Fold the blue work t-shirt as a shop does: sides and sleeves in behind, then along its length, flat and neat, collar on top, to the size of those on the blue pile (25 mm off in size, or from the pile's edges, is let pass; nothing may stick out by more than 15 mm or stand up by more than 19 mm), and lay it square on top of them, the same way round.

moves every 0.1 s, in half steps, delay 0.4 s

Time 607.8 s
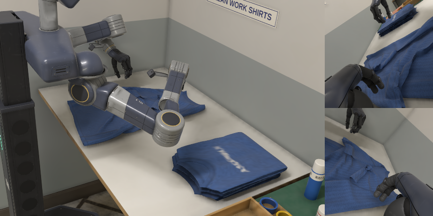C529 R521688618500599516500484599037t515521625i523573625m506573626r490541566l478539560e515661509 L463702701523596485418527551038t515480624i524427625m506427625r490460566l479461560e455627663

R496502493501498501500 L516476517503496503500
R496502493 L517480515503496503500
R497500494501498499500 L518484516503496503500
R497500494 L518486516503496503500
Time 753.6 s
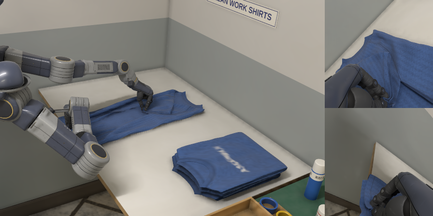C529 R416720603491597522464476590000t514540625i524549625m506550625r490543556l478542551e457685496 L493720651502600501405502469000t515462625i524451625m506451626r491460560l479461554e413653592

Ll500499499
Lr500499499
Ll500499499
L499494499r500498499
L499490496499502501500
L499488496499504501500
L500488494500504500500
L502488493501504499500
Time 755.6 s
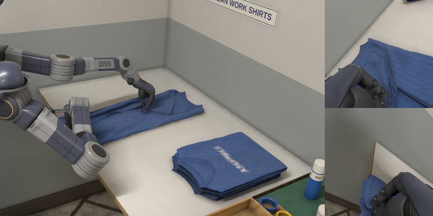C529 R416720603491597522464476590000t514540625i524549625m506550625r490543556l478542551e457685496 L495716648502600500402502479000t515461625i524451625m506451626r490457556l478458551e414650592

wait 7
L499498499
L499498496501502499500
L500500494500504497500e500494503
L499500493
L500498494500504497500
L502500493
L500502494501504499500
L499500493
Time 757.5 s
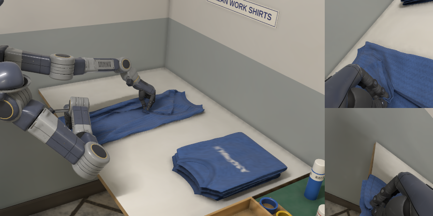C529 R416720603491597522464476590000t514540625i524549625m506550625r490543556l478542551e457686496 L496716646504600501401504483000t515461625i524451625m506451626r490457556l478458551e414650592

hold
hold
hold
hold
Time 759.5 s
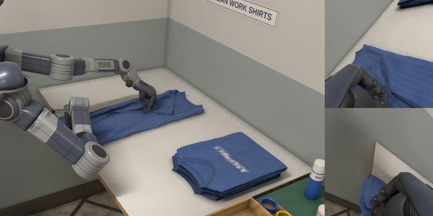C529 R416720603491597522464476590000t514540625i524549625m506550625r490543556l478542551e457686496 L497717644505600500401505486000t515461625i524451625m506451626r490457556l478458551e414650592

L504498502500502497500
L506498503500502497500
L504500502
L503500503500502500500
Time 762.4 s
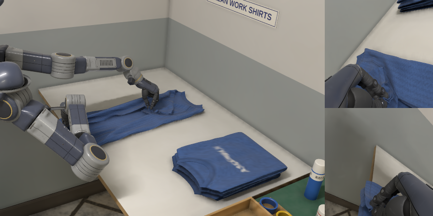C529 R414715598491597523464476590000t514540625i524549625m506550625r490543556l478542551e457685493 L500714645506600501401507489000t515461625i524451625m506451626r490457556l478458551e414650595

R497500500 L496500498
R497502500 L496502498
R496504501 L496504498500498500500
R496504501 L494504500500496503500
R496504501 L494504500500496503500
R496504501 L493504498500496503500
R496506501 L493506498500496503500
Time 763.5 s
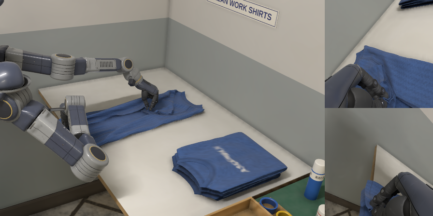C529 R414717599491597522464476590000t514540625i524549625m506550625r490543556l478542551e456686493 L500716645504600501401504486000t515461625i524451625m506451626r490457556l478458551e414651594

R496506501 L493504498500496503500
R496504501 L494504497500496503500
R497504500 L494504497
R497504500 L494504500500498500500
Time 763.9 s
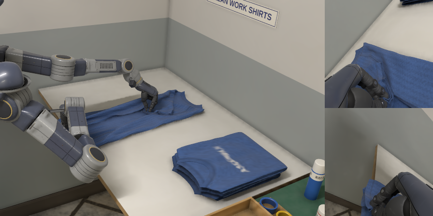C529 R413718599491597522464476590000t514540625i524549625m506550625r490543556l478542551e456686493 L499718645503600500402502483000t515461625i524451625m506451626r490457556l478458551e413652594

R497504500 L494502500499498501500
hold
hold
R497498500
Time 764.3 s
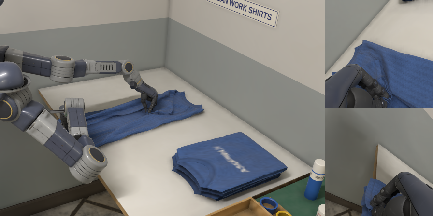C529 R413720599491597522464476590000t514540625i524549625m506550625r490543556l478542551e455687493 L498719645501600500402501480000t515461625i524451625m506451626r490457556l478458551e413652593

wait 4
R496500501
hold
hold
hold
Lt505462479i493518491m497519488
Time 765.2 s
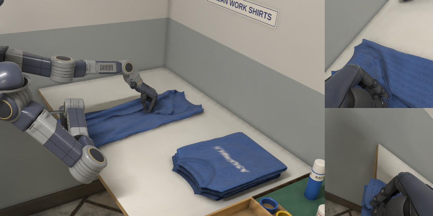C529 R413720599491597522464476590000t514540625i524549625m506550625r490543556l478542551e455687493 L498719644500600500402500480000t515461625i524451625m506451626r490457556l478458551e413653594

Lt503478489i497506496m499506493r500501502l500500502
Lt500502498i501487501m500488498r500502507l501503504
Lt500515500i500481501m500484499r500502509l500502506
Lt500518500i501480499m500480500l500501504
Lt500515501i499487499m500486501r500500504l500500502
Lt500505500i499495500m500494501l501500502
hold
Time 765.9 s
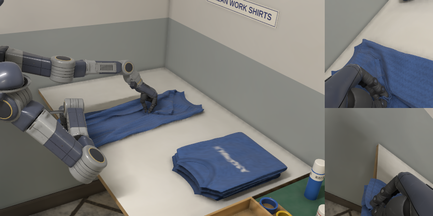C529 R412720599491597522464476590000t514540625i524549625m506550625r490543556l478542551e455688493 L498719644500600500402500480000t515460624i524448625m506448625r490459558l478459553e413653594

hold
L494498500l500500502
L490498498
L490498498
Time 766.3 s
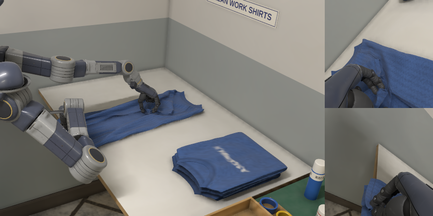C529 R412720599491597522464476590000t514540625i524549625m506550625r490543556l478542551e455688493 L498719644500600500402500480032t515477624i524429625m506429625r490460566l479460557e413653594

L490498498
L492498497e500494497
L490498498e500492497
L490498498
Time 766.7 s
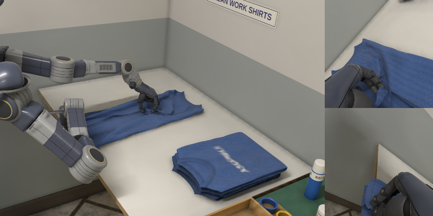C529 R412720599491597522464476590000t514540625i524549625m506550625r490543556l478542551e455688493 L497719644500600500402500480031t515477624i524430626m506430626r490460566l479461559e413653593

L490498498
L490498498
L492496500
L494492500501500501500
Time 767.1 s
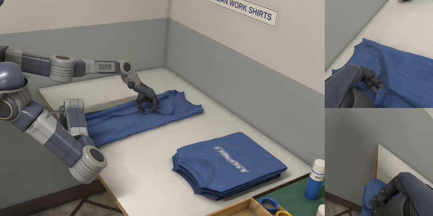C529 R412720599491597522464476590000t514540625i524549625m506550625r490543556l478542551e455688493 L496719644500600500402500480031t515477624i524430626m506430626r490460566l479460560e414651591

L497488500500500503500
L499486499500502503500
L499486501498502504500
L499484501498502504500
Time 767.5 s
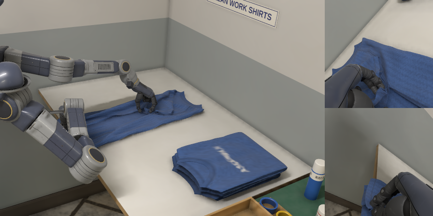C529 R412720599491597522464476590000t514540625i524549625m506550625r490543556l478542551e455688493 L494719644500600500402500480031t515477624i524430626m506430626r490460566l479460560e413651590

L499482501498502504500
L499482501500502503500
L499486501501502504500
L497488500500502503500
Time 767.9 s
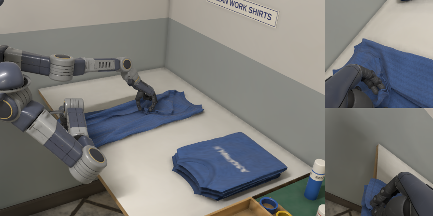C529 R412720599491597522464476590000t514540625i524549625m506550625r490543556l478542551e455688493 L494716644497600499402497481031t515477624i524430626m506430626r490460566l479460560e414650590

L497490500499502501500
hold
hold
hold
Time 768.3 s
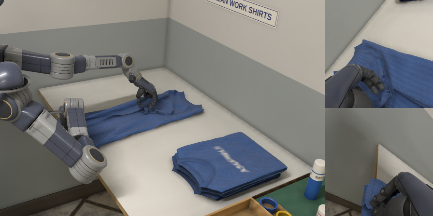C529 R412720599491597522464476590000t514540625i524549625m506550625r490543556l478542551e455688493 L495713644494600499402494482031t515477624i524430626m506430626r490460566l479460560e414648592

L500498503500498503500
L504498504500498506500
L505500509498498507500
L505502506498498507500
L504504507498498507500
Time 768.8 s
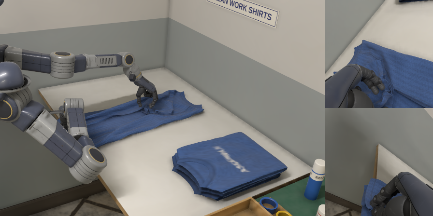C529 R412720599491597522464476590000t514540625i524549625m506550625r490543556l478542551e455688493 L495712644493600499402493483031t515477624i524430626m506430626r490460566l479460560e414648593

L504506504498498507500
L503508503497498508500
L499510501498496510500
L493512501500496506500
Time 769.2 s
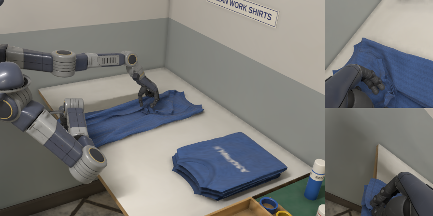C529 R412720599491597522464476590000t514540625i524549625m506550625r490543556l478542551e455688493 L496712645488599498402488482031t515477624i524430626m506430626r490460566l479460560e414649600

L492514497499496501500
L495514494500496500500
L493514496501496501500
L490510495
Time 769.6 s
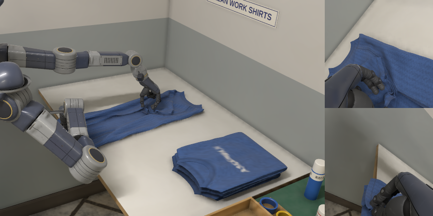C529 R412720599491597523464476590000t514540625i524549625m506550625r490543556l478542551e455688493 L497714646482598496404481480031t515477624i524430626m506430626r490460566l479460560e411650612

L490502495
L489498494
L487498493
L486498491499500501500
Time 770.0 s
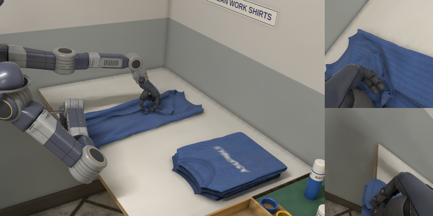C529 R412720599491597523464476590000t514540625i524549625m506550625r490543556l478542551e455688493 L497718646480598496405480477031t515477624i524430626m506430626r490460566l479460560e411652613

L485498492
L486498494
L486500494
L486500494
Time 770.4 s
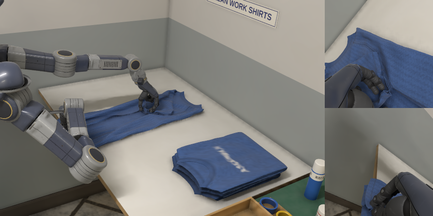C529 R412720599491597522464476590000t514540625i524549625m506550625r490543556l478542551e455688493 L495719645480598496405480477031t515477624i524430626m506430626r490460566l479460560e412652607

L485500492
L486498494
L487498493e502494487
L487498495i500501499
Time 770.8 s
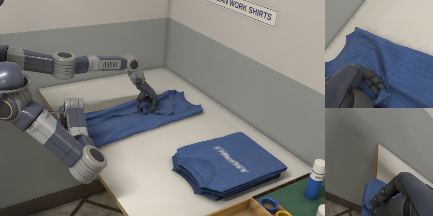C529 R412720599491597522464476590000t514540625i524549625m506550625r490543556l478542551e455688493 L493719644480598495405479477031t515477624i524430626m506430626r490460566l479460560e413652601

L487500493
L486500494
L486500494
L487498495
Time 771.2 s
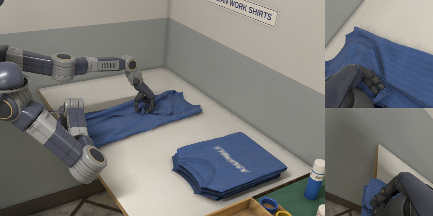C529 R412720599491597522464476590000t514540625i524549625m506550625r490543556l478542551e455688493 L491719642480598495405479477031t515477624i524430626m506430626r490460566l479460560e413652597

L489496494m500500499
L490490495500504500500i500500501
L490480498500510500500
L490474501500514500500
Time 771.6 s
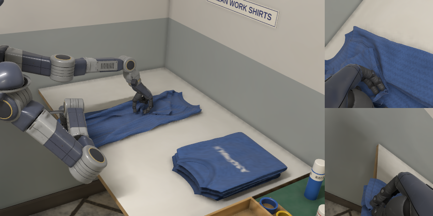C529 R412720599491597522464476590000t514540625i524549625m506550625r490543556l478542551e455688493 L489719641480598495405479477031t515477624i524430625m506430626r490460566l479460560e414651593

L487472501500516500500
L486474500500518500500m500500501
L484476501500520500500
L483478502500522500500
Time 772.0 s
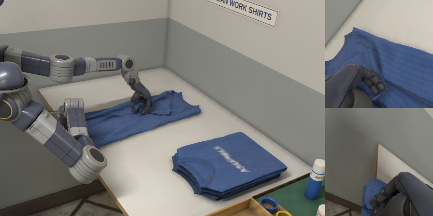C529 R412720599491597522464476590000t514540625i524549625m506550625r490543556l478542551e455688493 L487717640479598496404479480031t515477624i524430626m506430625r490460566l479460560e414650590

L480480502500522500500e503480509
L479478501499524501500
L477478502500524503500
L476480504501524501500
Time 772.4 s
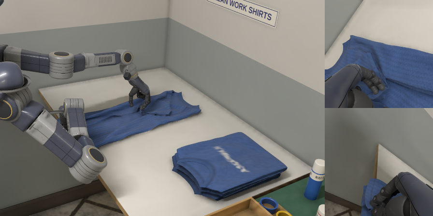C529 R412720599491597522464476590000t514540625i524549625m506550625r490543556l478542551e455688493 L485711640479598499402479493031t515477624i524430626m506430625r490460566l479460560e414646590

L473482503501524501500
L473486503500522503500
L473486503499522501500
L473488503499522501500
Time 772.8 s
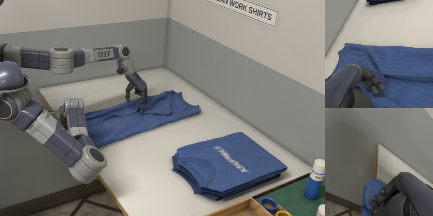C529 R412720599491597522464476590000t514540625i524549625m506550625r490543556l478542551e455687493 L480707641478598503403478511031t515477624i524430626m506430626r490460566l479460560e414642590

L473490503501520501500
L473494503501518501500
L477494502499518501500e500490511
L479496504499516501500
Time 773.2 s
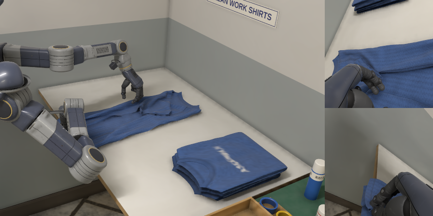C529 R412720599491597522464476590000t514540625i524549625m506550625r490543556l478542551e455687493 L475704642478597507407477527031t515477624i524430626m506430626r490460566l479460560e414640591

L481498504500512500500
L487498501500506500500
hold
hold
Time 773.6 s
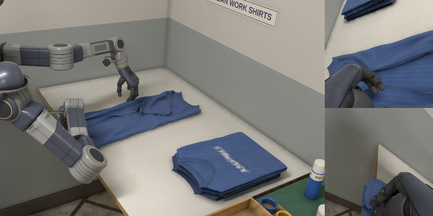C529 R412720599491597522464476590000t514540625i524549625m506550625r490543556l478542551e455688493 L470703643479597510412476541031t515477624i524430626m506430626r490460566l479460560e414638591

hold
L497504500501500501500
L496510498503502503500
L494514497503504503500
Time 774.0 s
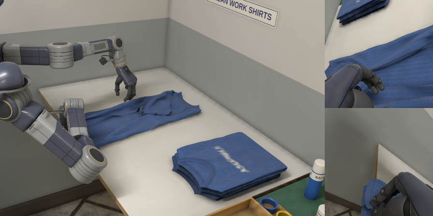C529 R412720599491597522464476590000t514540625i524549625m506550625r490543556l478542551e455688493 L468702643479597511414476546031t515477624i524430626m506430626r490460566l479460560e414638591

L496514498501504504500
L497516497503504506500
L496518498504504504500
L494520497504504504500
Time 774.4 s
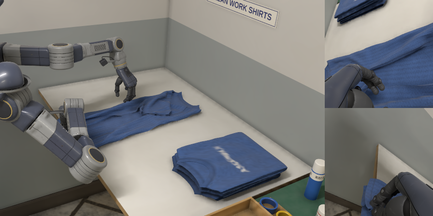C529 R412720599491597522464476590000t514540625i524549625m506550625r490543556l478542551e455688493 L468704643478597512415474546031t515477624i524430626m506430626r490460566l479460560e414638591

L494520497503504506500
L496520498503504506500
L494520500504504504500
L496520498
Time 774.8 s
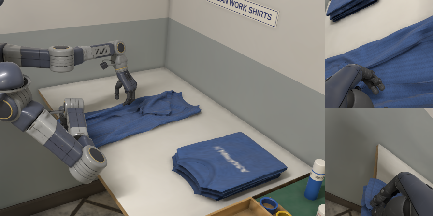C529 R412720599491597522464476590000t514540625i524549625m506550625r490543556l478542551e455688493 L467708643474595515418470548031t515477624i524430626m506430626r490460566l479460560e414641591

L496520498
L494518500
L494514500
L497512500e500502506
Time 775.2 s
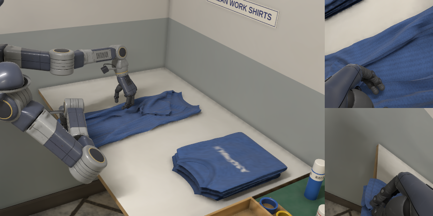C529 R412720599491597522464476590000t514540625i524549625m506550625r490543556l478542551e455688493 L466712642471594518420466550031t515477624i524430626m506430626r490460566l479460560e414644591

L496510501
L493506507
L490502510
L488498511
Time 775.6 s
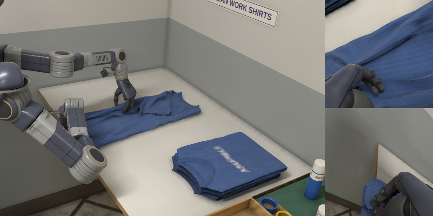C529 R412720599491597522464476590000t514540625i524549625m506550625r490543556l478542551e455688493 L466716642471594518420466550031t515477624i524430626m506430626r490460566l479460560e414647591

L488498511
L490498512
L490500512
L490500512
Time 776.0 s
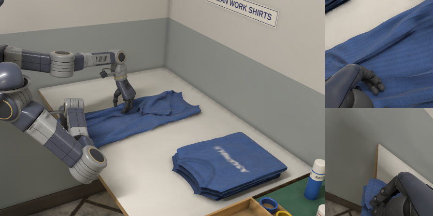C529 R412720599491597522464476590000t514540625i524549625m506550625r490543556l478542551e455688493 L465718644471594518420466550031t515477624i524430626m506430626r490460566l479460560e414647592

L490498512
L490498512
L488498511
L488500511
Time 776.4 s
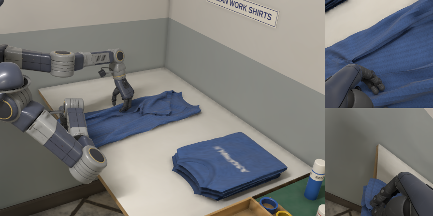C529 R412720599491597522464476590000t514540625i524549625m506550625r490543556l478542551e455688493 L463718646471594518420466550031t515477624i524430626m506430626r490460566l479460560e414647593

L490500512
L490498512
L488498511
L488498511
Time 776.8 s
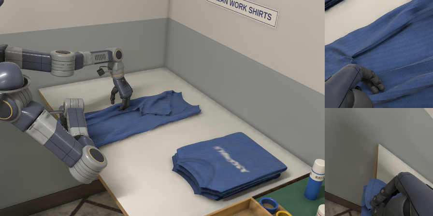C529 R412720599491597522464476590000t514540625i524549625m506550625r490543556l478542551e455688493 L461718649471594518420466550031t515477624i524430626m506430626r490460566l479460560e414647594

L490500512
L490500512e500496514
L490498512
L490498512
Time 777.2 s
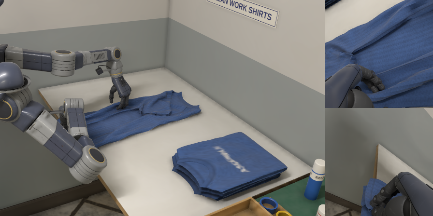C529 R412720599491597522464476590000t514540625i524549625m506550625r490543556l478542551e455688493 L459718652471594518420466550031t515477624i524430626m506430626r490460566l479460560e414647596

L488500511
L488498511
L490498512
L490498512
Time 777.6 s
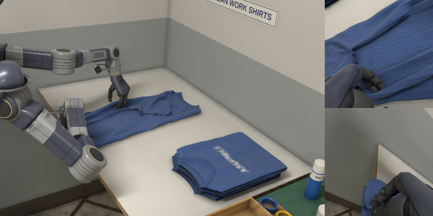C529 R412720599491597522464476590000t514540625i524549625m506550625r490543556l478542551e455687493 L457718655471594518420466550031t515477624i524430626m506430626r490460566l479460560e414646598

L491500511m500500499
L490500512
L488498511
L490490510
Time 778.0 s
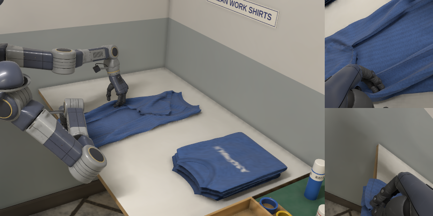C529 R412720599491597522464476590000t514540625i524549625m506550625r490543556l478542551e455687493 L455718657471594518420466550031t515477624i524430626m506430626r490460566l479460560e414647599

L493480507
L493474504
L493472501m499501500
Re503500503 L494472500m500501500e500482503
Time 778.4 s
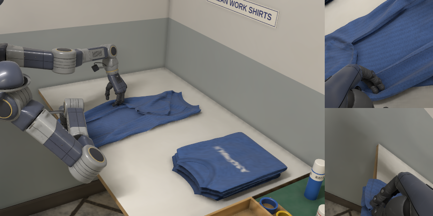C529 R412720599491597522464476590000t514540625i524549625m506550625r490543556l478542551e455687493 L454718660471594518420466550031t515477624i524430626m507430625r490460566l479460560e413647601

L496474498
L495478494500502500500
L492478488499504499500
L489480483
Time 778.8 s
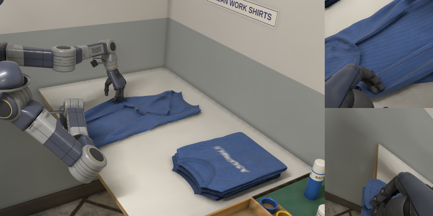C529 R412720599491597522464476590000t514540625i524549625m506550625r490543556l478542551e455687493 L452712661471594518420466550031t515477624i524430626m506430625r490460566l479460560e414645601

L488480478499504499500
L487482474499504499500
L485484470
L484486466499502499500
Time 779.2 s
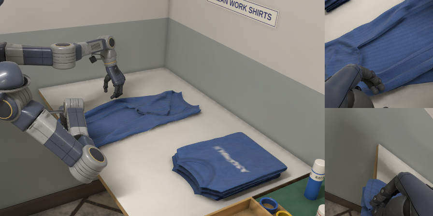C529 R412720599491597522464476590000t514540625i524549625m506550625r490543556l478542551e455687493 L451708659472594518421467551031t515477624i524430626m507430625r490460566l479460560e414641599

L484488463499504499500e497486465
L486492461
L486494461500502500500
L487496466500502500500
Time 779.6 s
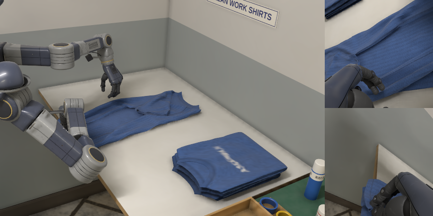C529 R412720599491597522464476590000t514540625i524549625m506550625r490543556l478542551e455687493 L449704653474595518422468553031t515477624i524430626m507430625r490460566l479460560e414639593

L490498471497502500500
L492498483
L495500494500500500500
L497500500
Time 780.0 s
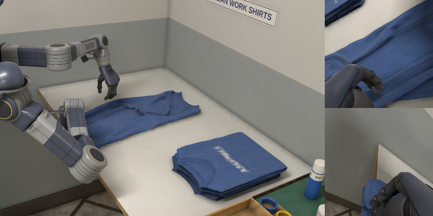C529 R412720599491597522464476590000t514540625i524549625m506550625r490543556l478542551e455687493 L446703645475595519423469555031t515477624i524430626m507430625r490460566l479460560e413637584

hold
hold
L504500502499502499500
L511502500497502497500
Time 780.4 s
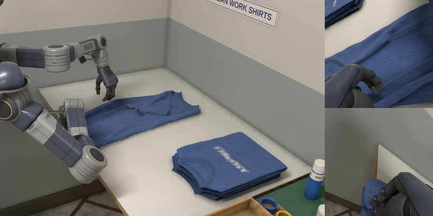C529 R412720599491597522464476590000t514540625i524549625m506550625r490543556l478542551e455687493 L445703642475595518423469556031t515477624i524430626m507430625r490460566l479460560e413637581

L516504502496500496500
L517504503496500496500
L517506503496500493500
L520508503496502493500
L520510503496502493500
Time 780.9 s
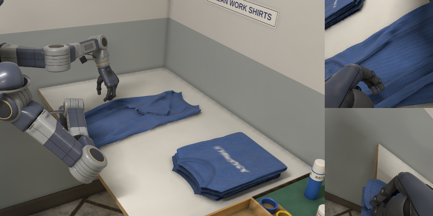C529 R412720599491597522464476590000t514540625i524549625m506550625r490543556l478542551e455687493 L447703642476596517423470557031t515477624i524430626m507430625r490460566l479460560e413637582

L520512503495502494500e502502523
L521512505493502493500e501498524
L521514505495500491500
L521514505495500491500
